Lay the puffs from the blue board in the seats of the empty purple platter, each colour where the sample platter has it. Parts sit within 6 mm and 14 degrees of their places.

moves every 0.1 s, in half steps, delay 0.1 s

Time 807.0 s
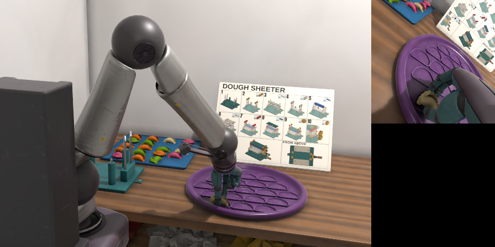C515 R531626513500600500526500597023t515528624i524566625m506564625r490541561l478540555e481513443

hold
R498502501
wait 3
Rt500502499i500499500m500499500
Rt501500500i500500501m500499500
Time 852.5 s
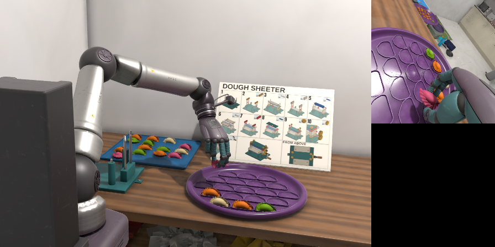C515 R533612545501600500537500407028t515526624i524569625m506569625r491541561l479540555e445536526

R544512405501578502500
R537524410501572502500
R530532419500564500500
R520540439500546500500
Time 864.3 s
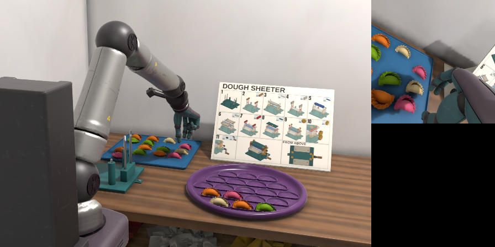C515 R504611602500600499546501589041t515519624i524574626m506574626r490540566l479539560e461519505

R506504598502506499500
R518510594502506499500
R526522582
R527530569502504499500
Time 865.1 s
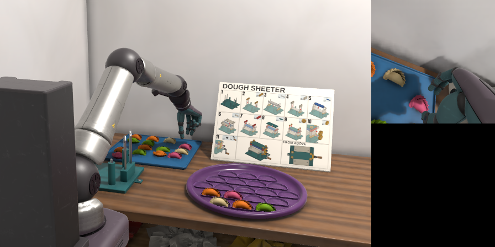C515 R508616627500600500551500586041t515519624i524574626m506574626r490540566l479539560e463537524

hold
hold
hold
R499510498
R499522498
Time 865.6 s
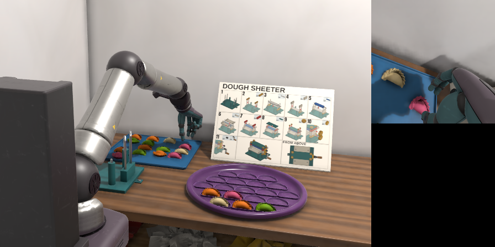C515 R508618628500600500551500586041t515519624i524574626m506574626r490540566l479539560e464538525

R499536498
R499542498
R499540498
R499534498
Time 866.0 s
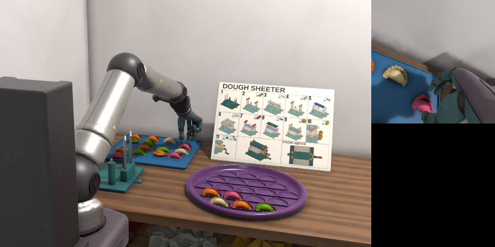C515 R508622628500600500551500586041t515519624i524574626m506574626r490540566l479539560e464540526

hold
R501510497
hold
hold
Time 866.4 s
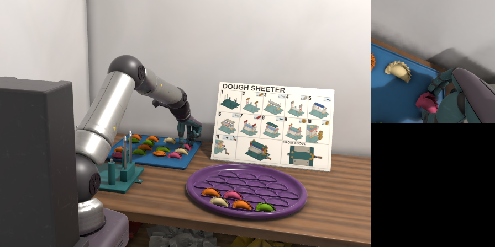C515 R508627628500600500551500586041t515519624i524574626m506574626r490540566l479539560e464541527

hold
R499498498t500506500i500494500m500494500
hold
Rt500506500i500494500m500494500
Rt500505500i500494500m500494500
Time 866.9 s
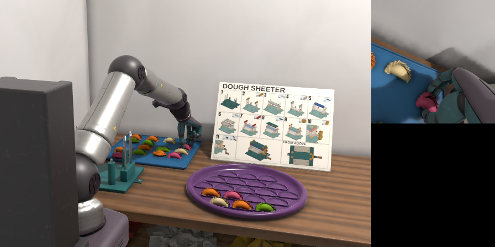C515 R508627628500600500551500586032t515523625i524570626m506570626r490540566l479539560e464542527

Rt500500499i500499500m500497500
Rt501505499i499497499m500498499r500500499l500500499
R501496497r500500497l500500498
R501484497t501507499i500497499m500498499l500500497
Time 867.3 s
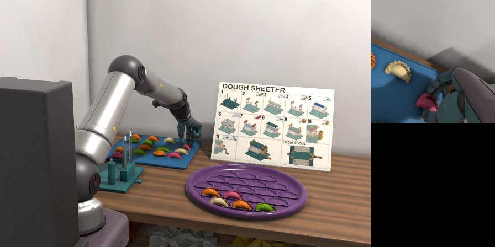C515 R508627628500600500551500586030t515523624i524568626m506567626r490540566l479539559e464542527

R500468496r500500497
R498448488r500501498l501501498
R497432474502498499500t500505499r500501498
R494430438500496500500
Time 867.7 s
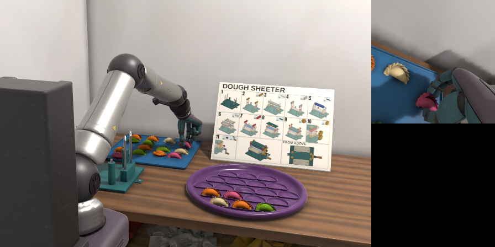C515 R508623627500600500551500586028t515524624i524567625m506567625r490540562l479539556e464540526

R494434404500492500500
R497452375500490500500
R499470360501490502500
R504484354501488502500
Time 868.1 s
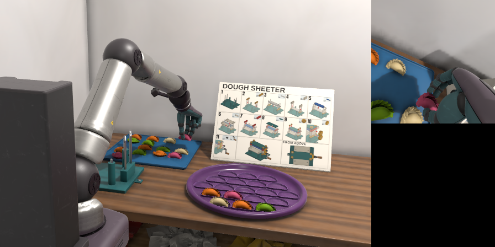C515 R508613616500600500549500587027t515525624i524567625m506567625r490541561l479540556e463528515

R509494352500488500500
R518498353498488501500
R525500354498490501500
R534500355498490501500
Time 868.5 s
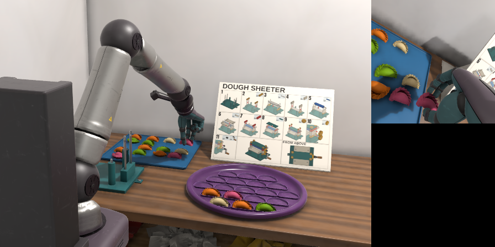C515 R509612593500600501543499590027t515525624i524567625m506567625r490541561l479540556e465516498

R542498359500490500500
R549498362500488500500
R559498365500488500500
R567500369500488500500
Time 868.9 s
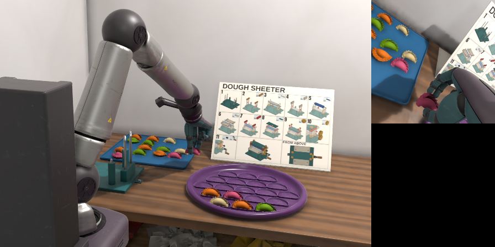C515 R514612571500600501538499592027t515525624i524567625m506566625r490541561l479540556e469510481

R576500372500488500500
R582500376500488500500
R591498381500490500500
R596500386500490500500
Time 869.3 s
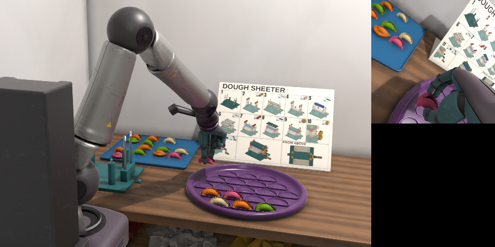C515 R525612552500600501532499595027t515525624i524567625m506566625r490541561l479540556e475510467

R603500392500490500500
R608506399500488500500
R608512405500488500500
R601524416500490500500
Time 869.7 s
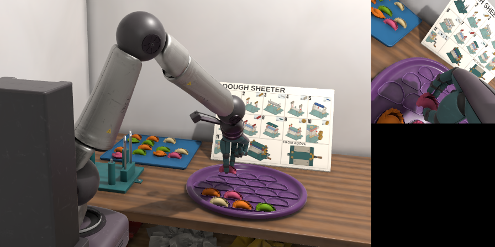C515 R541612535500600501527499596027t515525624i524567625m506566625r490541561l479540556e482512458

R590536431500492500500
R565544450
R540544470
R518532485
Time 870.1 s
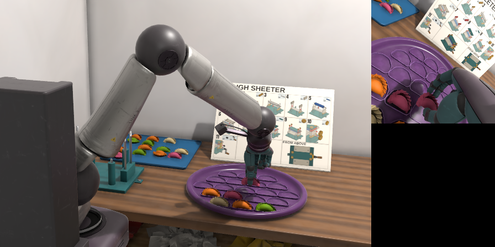C515 R555617523500600501522499598027t515525624i524567625m506566625r490541561l479540556e492518452

hold
R501506497499500498500
hold
hold
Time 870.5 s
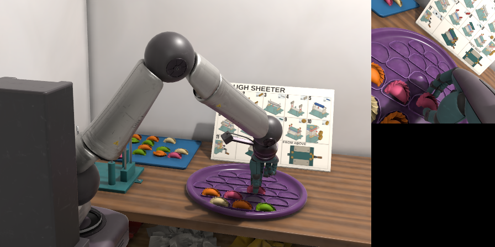C515 R558621521500600501521499598027t515525624i524567625m506566625r490541561l479540556e495520452

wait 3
R496498501
hold
R494498502
hold
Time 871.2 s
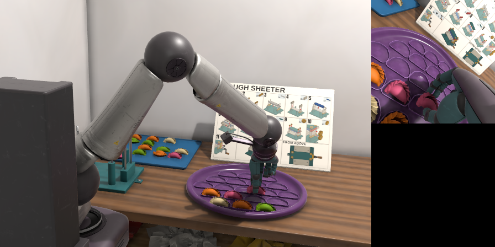C515 R558621521500600500521500598027t515525624i524567625m506566625r490541561l479540556e495520452

hold
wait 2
R499512498500504500500
R500524496500508500500
R500532496
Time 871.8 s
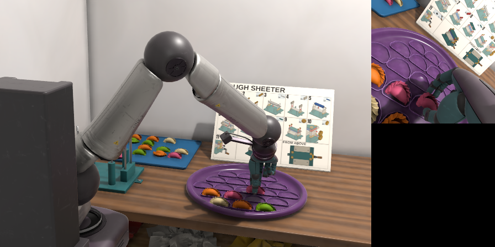C515 R558621522500600500522500598027t515525624i524567625m506566625r490541561l479540556e495520452

R499530496500506500500
R497520499t502504499m500498499l500500499
R497510499
hold
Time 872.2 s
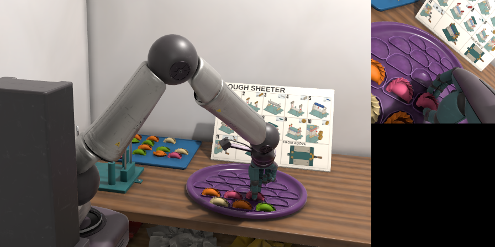C515 R558626521500600500525500597027t515525624i524567625m506566625r490541561l479540555e497522452

hold
hold
Rt500502500i500499500m500499500
Rt499500500i500499500m500500501
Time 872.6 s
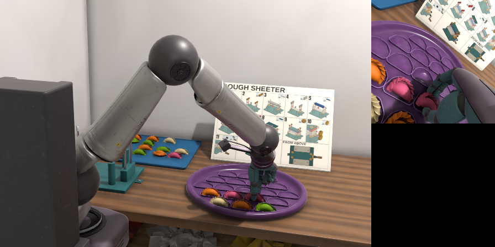C515 R558626521500600500525500597027t516525624i524567625m507566625r490541561l479540555e497522452

Rt500498500i500502500m500502500
Rt500496500i500505500m500504500
Rt500494500i500507500m500508500r500500501l500500501
Rt500497500r500500502l500500502
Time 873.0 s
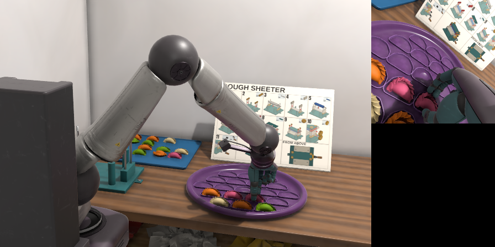C515 R558626521500600500525500597033t516522624i524571625m507569625r490541561l479540555e497522452

Rr500499503l500500503
Rr500499503l500500502
R499492498t499500500r500500502l500500502
R499478498r500500502
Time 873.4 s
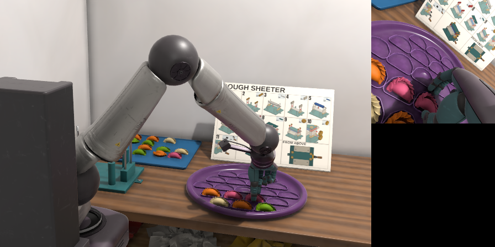C515 R558626521500600500525500597040t516520624i524575625m507574626r490540564l478540558e497522452

R495458504
R486438514l500499501
R468430535
R444432561
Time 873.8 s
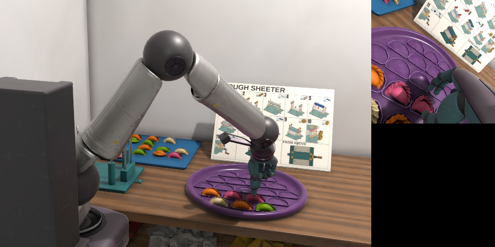C515 R557620522500600500525500597040t515520624i524575625m507574626r490540566l478539559e494520452

R423446586500502500500
R410464603l501500500
R405480612
R404492614
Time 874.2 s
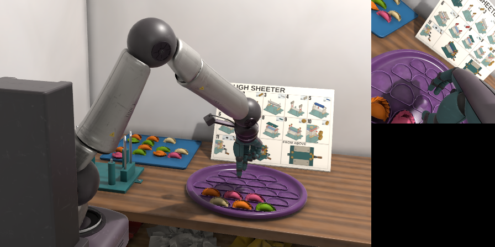C515 R546612535500600500526500597040t515520624i524575625m507574626r490540566l479539560e486514458

R404496616
R405498618500502500500
R408498619
R408498621
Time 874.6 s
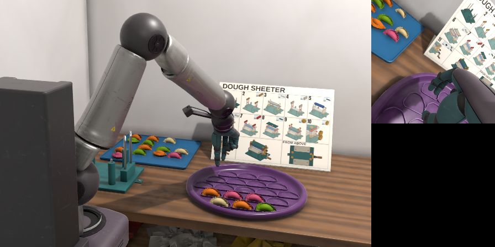C515 R531612554500600500527500596040t515520624i524575625m507574626r490540566l479539560e481512467

R410498621
R411498622
R411498622
R413496624500502500500
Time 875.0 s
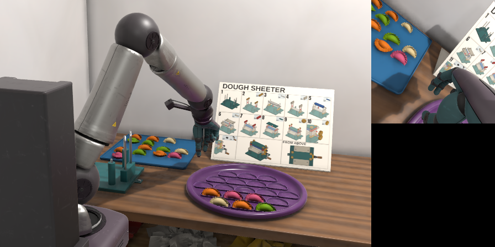C515 R518612573500600500527500596040t515520624i524575625m507574626r490540566l479539560e477513479

R415498623
R416498625
R419498626502502499500
R419498628
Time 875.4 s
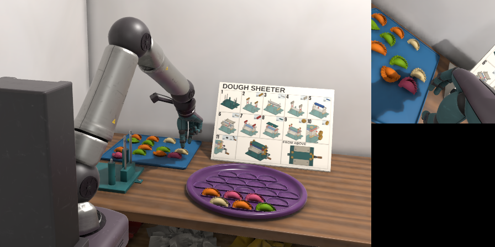C515 R505612592500600499528501596040t515520624i524575625m507574626r490540566l479539560e471515493

R422498629
R424498628
R426498630
R426498630500502500500
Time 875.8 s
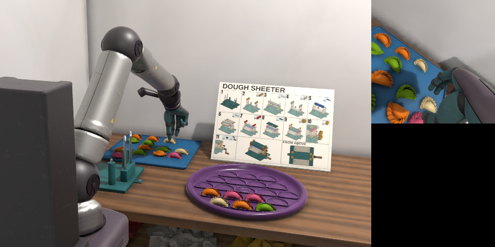C515 R493612613500600500529500596040t515520624i524575625m507574626r490540566l479539560e464522507

R427500631
R429504631
R435512624502502499500
R443522613
